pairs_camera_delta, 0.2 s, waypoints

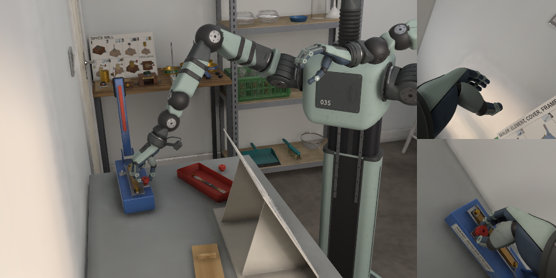R -202 127 1510, 4 93 37, -92 18 -34, 18, tips 12 23 104, 20 54 105, 4 53 104, -8 34 49. L 246 -171 1212, -71 71 3, 63 62 47, 49, tips 12 -8 104, 17 -70 105, 4 -70 105, -11 -71 102. Base. Camera 755, -4 -93 -37

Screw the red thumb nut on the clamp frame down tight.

R: position x=-1 y=+0 z=-1 rotation rx=+2.1 ry=+38.5 rz=+15.7 grip=-15 thumb thumb_x=+4 thumb_y=+20 thumb_z=-7 index index_x=-2 index_y=-10 index_z=-3 middle middle_x=+0 middle_y=-7 middle_z=-3 ring ring_x=+0 ring_y=+1 ring_z=-1 | L: position x=+1 y=+0 z=+0 rotation rx=-0.2 ry=+0.0 rz=+0.0 grip=+1 thumb thumb_x=+0 thumb_y=+0 thumb_z=+0 index index_x=+0 index_y=+0 index_z=+0 middle middle_x=+0 middle_y=+0 middle_z=+0 ring ring_x=+0 ring_y=+0 ring_z=+0 | base forward=+0 left=+0 turn_left=+0.0
